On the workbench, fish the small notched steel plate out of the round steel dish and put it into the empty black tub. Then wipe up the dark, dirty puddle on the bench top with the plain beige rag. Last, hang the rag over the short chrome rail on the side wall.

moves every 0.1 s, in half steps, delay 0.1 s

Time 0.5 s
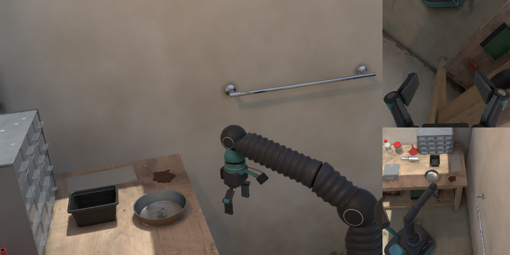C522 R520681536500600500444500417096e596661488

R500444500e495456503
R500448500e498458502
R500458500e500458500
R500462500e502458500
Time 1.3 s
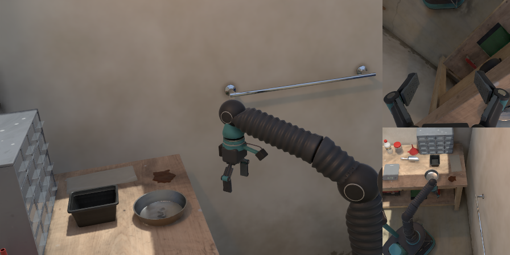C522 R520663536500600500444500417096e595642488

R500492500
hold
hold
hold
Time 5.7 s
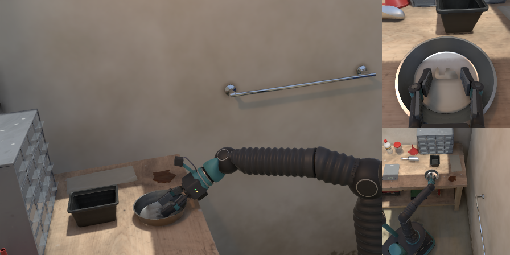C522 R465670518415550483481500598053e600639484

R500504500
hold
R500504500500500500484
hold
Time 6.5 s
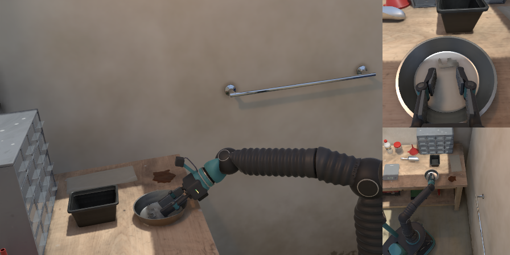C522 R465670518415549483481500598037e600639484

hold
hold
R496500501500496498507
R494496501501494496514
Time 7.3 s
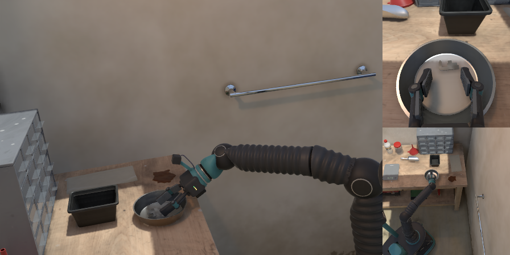C522 R462668518418552477473500596053e596640486

R472498500500492498500
R470500499500494498500
R476506500500496500500
R488510500500498500500
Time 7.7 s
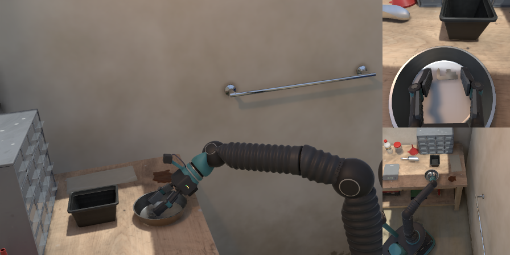C522 R457669518419553474470500595053e590641489

R498512500
R500512500
hold
hold
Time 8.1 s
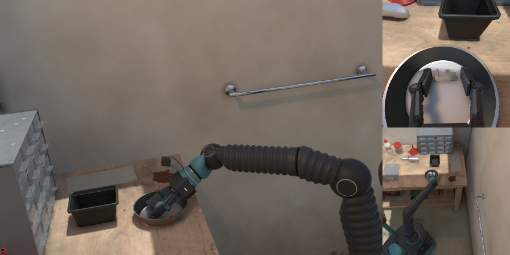C522 R457670518419553474469500595053e590641489

R500504500500500500490
R500504500500500500490
R500504500500500500490
hold
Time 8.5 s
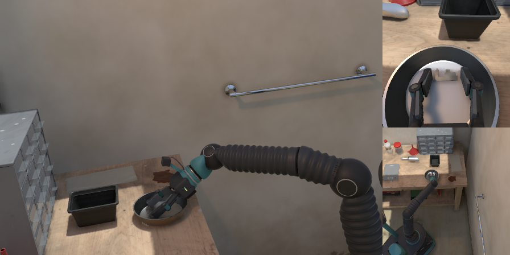C522 R457670518419552474469500595043e590641489

R498506502500500498494
hold
R498506500500500500492
hold
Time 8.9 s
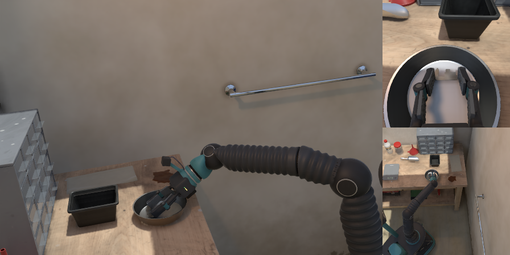C522 R457670518419552474469500595042e590641489

hold
hold
hold
hold
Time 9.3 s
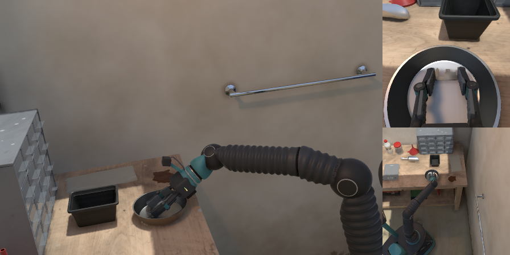C522 R457670518419552474469500595041e590641489

R498490500
R498474500
R492446501
R482428501
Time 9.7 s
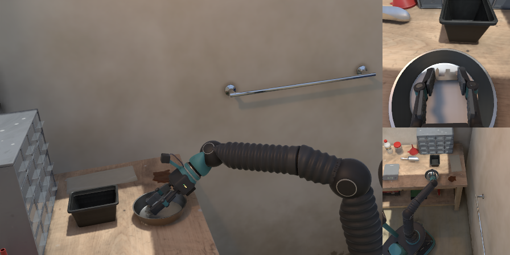C522 R456662518419553474469500595041e589641490

R462428508500504498500
R445436516501510496500
R428448521501514496500
R422458520500516498500
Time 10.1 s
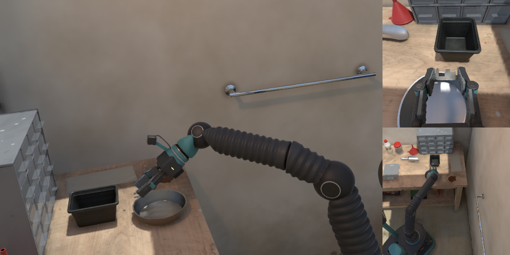C522 R445650521420556479475500597041e576646494

R421474512500512498500
R424486504501506496500
R426502496503502494500
R433512491503502494500
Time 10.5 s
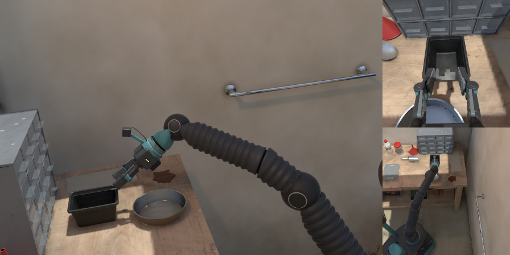C522 R429647522421559484481500598041e555657500

R457510491
hold
hold
hold
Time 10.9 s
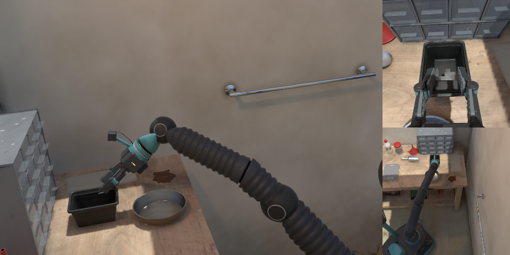C522 R424648521421560485481500598041e547664501

R488520496500500498500
R479538493501500494500
R473548490501500494500
R477540492501500494500
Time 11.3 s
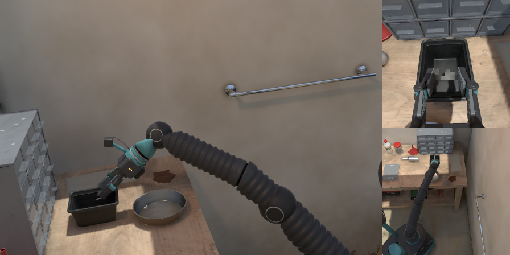C522 R419656519423563485481500598041e545665501

R481536495
R481536495501500496500
R485526494500500498500
R483528495501500496500
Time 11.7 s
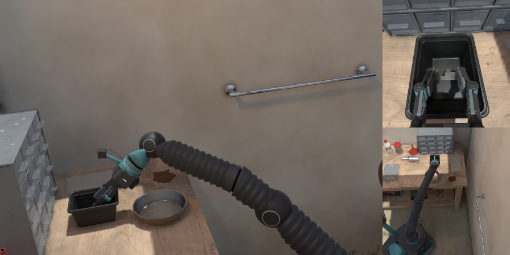C522 R415663518425565486481500598041e542668500

R484524498
R486522498500500498510
R492512499500500498506
hold
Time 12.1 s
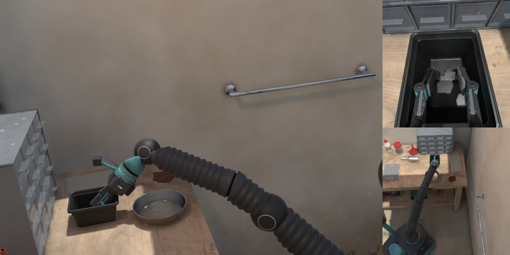C522 R413667518426566486481500598041e539671501

hold
hold
hold
hold
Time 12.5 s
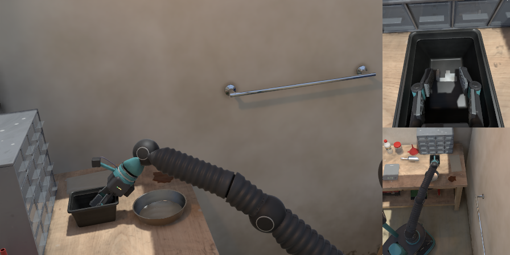C522 R413667518426566486481500598047e538671501

hold
R514480504499500504500
R527458506499500506500
R540444506499500506500
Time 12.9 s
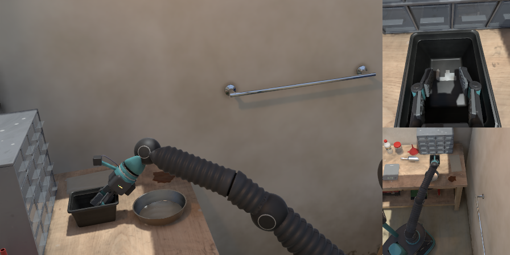C522 R416662518425564486481500598047e542668500

R540446506497500506500
R545436511498500510500
R546438519498500512503
R537456546498502512500
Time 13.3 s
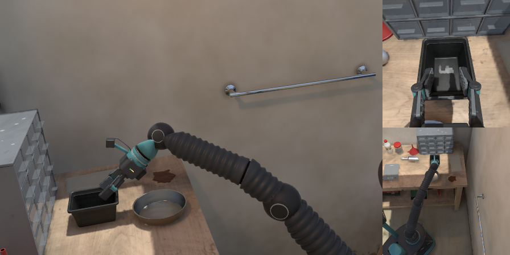C522 R425650521421559485481500598047e551660500

R524482577498506510505
R516500604498508510500
R513506613498510510500
R510514617498510510500
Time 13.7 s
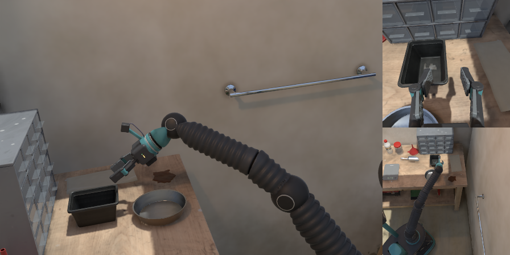C522 R429648544415552489487500599052e555660508

R509518611498510510500
R510524603499508508500
R508532594499506504503
R506540590500506500500
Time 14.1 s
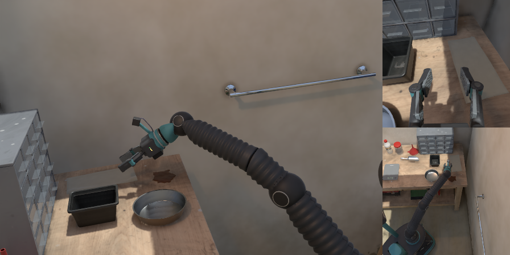C522 R431653563413548493492501600052e554664517

R507544586
R507546586500504500500
R506542580502506500500
R502526549
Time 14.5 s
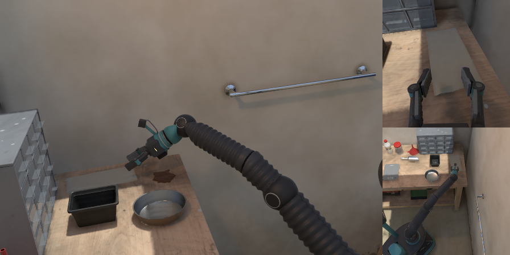C522 R432663583413549496496500600055e551672527

R501508516
hold
hold
hold
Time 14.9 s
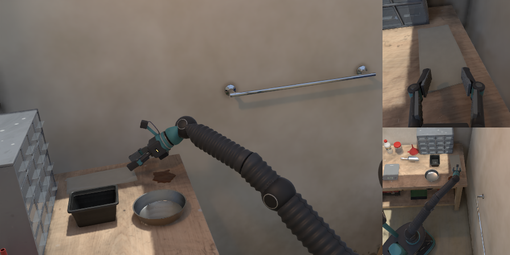C522 R432664584413549497496500600055e551673529

hold
R492510499500498500500
R484520498500496500500
R482526497498494500500
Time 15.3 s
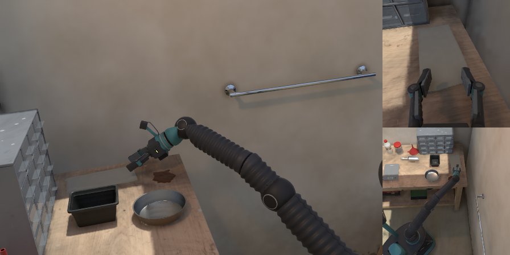C522 R431666583413549496495500600055e550675529

R486524498
R488526500
R492518497
R496512499
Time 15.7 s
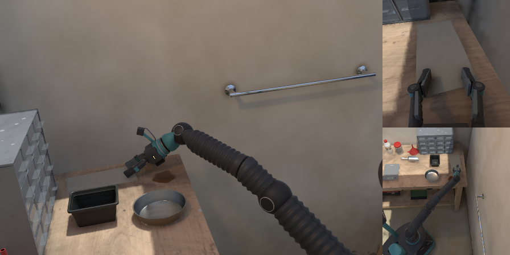C522 R428671583413548494493501600055e549676529

hold
hold
R500504500500500500490
R500504500500500500490
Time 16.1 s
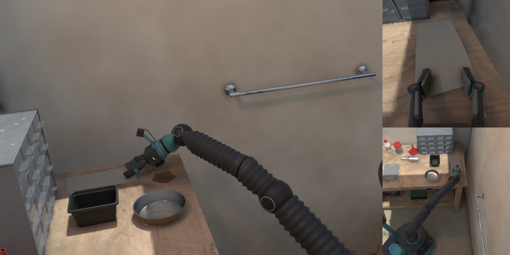C522 R428671583413548494493500600055e549675529

R500504500500500500490
hold
R500504500500500498490
R500504502500500498490
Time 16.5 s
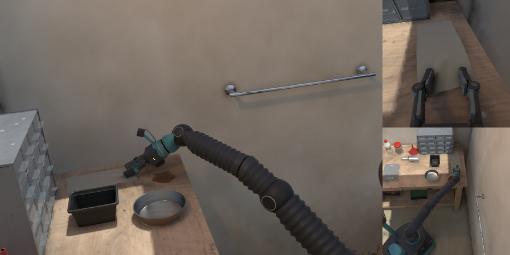C522 R428671583413548494493500600046e550675529

R498504502498500500490
R500504502498500500490
R500504500500500498490
R500506500500500498490
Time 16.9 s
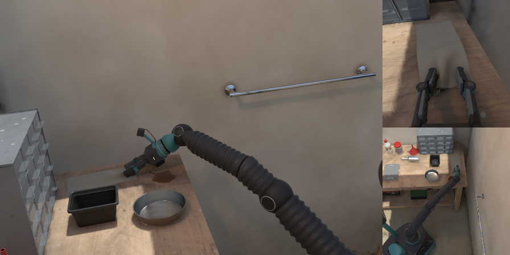C522 R428671583413548494493500600036e549675529

R500506500500500500490
R500506500500500500490
R498506500498500498490
R498506500498500498490
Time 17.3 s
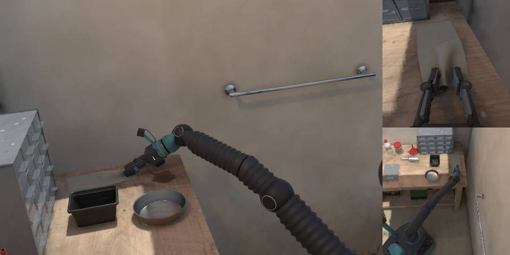C522 R428671583412548494493500600026e550675529

R498506500500500498490
R498506500500500498490
R500506500500498498492
R500506502500498500492
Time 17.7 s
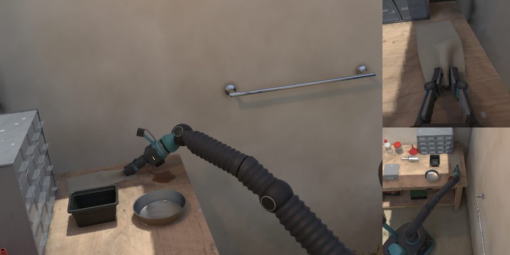C522 R428671583413548494493500600016e549675529

R500506502500500500492
hold
R498506500498500498495
hold
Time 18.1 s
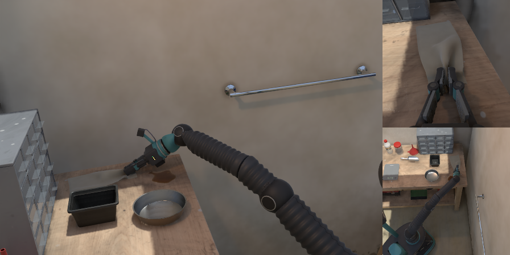C522 R428671583413548493493500600006e549675529

hold
hold
hold
hold
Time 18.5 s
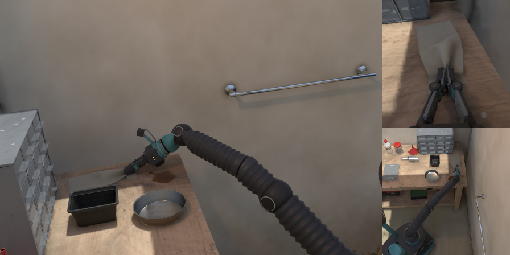C522 R428671583413548493492500600003e549676529

R528504500
R559504497
R578504496
R574504493
